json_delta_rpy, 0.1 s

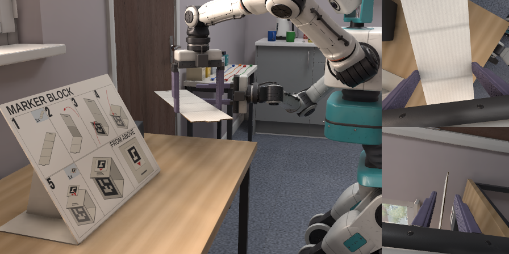R 567 70 944, 96 27 0, 0 0 -100, 40. L 473 320 955, 0 0 -100, -76 -64 0, 118. Base. Camera -16 1528 1244, 38 -89 -26, -92 -39 0

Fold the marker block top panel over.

{"right": {"position": {"x": 8.2, "y": 2.6, "z": 0.1}, "grip": 0.29}, "left": {"grip": 0.86}}
